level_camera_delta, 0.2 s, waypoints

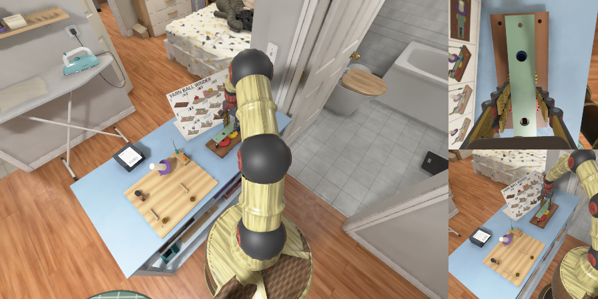R 40 854 739, 0 100 0, 74 0 -67, 47. Base. Camera 967, 0 83 56, 100 0 0

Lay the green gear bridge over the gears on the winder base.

R496514500500501500491 B500499500
